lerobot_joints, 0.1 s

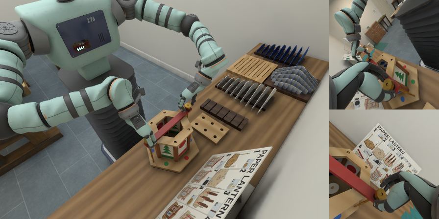R joints 69 42 -72 106 68 -99 120, 504 -84 202, 0 2 -100, 99 -13 0, 33, tips 12 17 104, 20 63 105, 5 62 105. L joints 63 45 -56 76 132 -87 -42, 503 134 203, 0 1 -100, 21 98 1, 33, tips 14 -16 105, 20 -62 105, 5 -61 105. Torso joints 330. Base. Camera 785 -234 689, -51 44 -74, 70 71 -7
{"right_j1.pos": 69.3, "right_j2.pos": 41.7, "right_j3.pos": -72.4, "right_j4.pos": 105.9, "right_j5.pos": 68.3, "right_j6.pos": -98.9, "right_j7.pos": 119.5, "right_grip.pos": 41, "right_thumb_x.pos": 12.2, "right_thumb_y.pos": 17.0, "right_thumb_z.pos": 104.1, "right_index_x.pos": 20.1, "right_index_y.pos": 62.7, "right_index_z.pos": 104.9, "right_middle_x.pos": 4.9, "right_middle_y.pos": 62.0, "right_middle_z.pos": 105.3, "left_j1.pos": 62.6, "left_j2.pos": 45.0, "left_j3.pos": -55.9, "left_j4.pos": 76.1, "left_j5.pos": 132.0, "left_j6.pos": -87.5, "left_j7.pos": -42.2, "left_grip.pos": 41, "left_thumb_x.pos": 13.6, "left_thumb_y.pos": -15.9, "left_thumb_z.pos": 104.8, "left_index_x.pos": 19.8, "left_index_y.pos": -61.6, "left_index_z.pos": 105.4, "left_middle_x.pos": 5.3, "left_middle_y.pos": -61.2, "left_middle_z.pos": 105.3, "t1.pos": 329.7, "forward.pos": 0.0, "left.pos": 0.0, "turn_left.pos": 0.0}

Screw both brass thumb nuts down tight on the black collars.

{"right_j1.pos": 66.8, "right_j2.pos": 48.0, "right_j3.pos": -70.7, "right_j4.pos": 107.2, "right_j5.pos": 64.2, "right_j6.pos": -75.1, "right_j7.pos": 83.8, "right_grip.pos": 44, "right_thumb_x.pos": 12.3, "right_thumb_y.pos": 15.5, "right_thumb_z.pos": 104.4, "right_index_x.pos": 20.0, "right_index_y.pos": 62.8, "right_index_z.pos": 104.9, "right_middle_x.pos": 4.9, "right_middle_y.pos": 63.6, "right_middle_z.pos": 105.2, "left_j1.pos": 59.3, "left_j2.pos": 52.1, "left_j3.pos": -57.4, "left_j4.pos": 89.9, "left_j5.pos": 113.7, "left_j6.pos": -67.1, "left_j7.pos": -17.8, "left_grip.pos": 44, "left_thumb_x.pos": 13.4, "left_thumb_y.pos": -14.7, "left_thumb_z.pos": 104.7, "left_index_x.pos": 19.8, "left_index_y.pos": -62.8, "left_index_z.pos": 105.4, "left_middle_x.pos": 5.3, "left_middle_y.pos": -62.6, "left_middle_z.pos": 105.3, "t1.pos": 329.7, "forward.pos": 0.0, "left.pos": 0.0, "turn_left.pos": 0.0}
